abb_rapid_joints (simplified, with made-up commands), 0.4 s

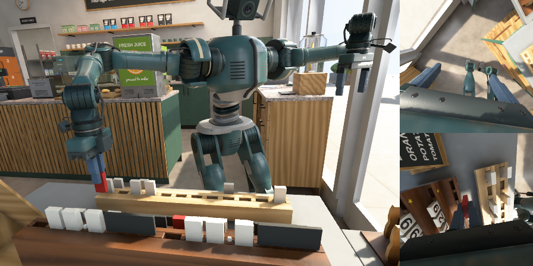R joints 63 106 -83 98 -85 71 -64, 272 -589 148, 0 1 -100, -83 56 1, 11. L joints 97 60 -79 121 -78 102 -118, 374 238 307, 0 0 -100, 0 -100 0, 110. Torso joints 406. Base. Camera 839 -545 414, -87 38 -30, 42 91 -5
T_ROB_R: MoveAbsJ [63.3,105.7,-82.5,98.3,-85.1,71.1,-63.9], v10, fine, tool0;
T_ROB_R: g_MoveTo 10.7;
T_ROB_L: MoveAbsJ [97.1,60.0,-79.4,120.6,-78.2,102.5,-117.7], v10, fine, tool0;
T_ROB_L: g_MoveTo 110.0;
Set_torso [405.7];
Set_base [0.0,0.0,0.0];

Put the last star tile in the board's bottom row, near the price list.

T_ROB_R: MoveAbsJ [61.9,99.8,-83.2,84.2,-83.0,69.7,-72.7], v150, fine, tool0;
T_ROB_R: g_MoveTo 0.0;
Set_base [-0.2,0.0,0.0];
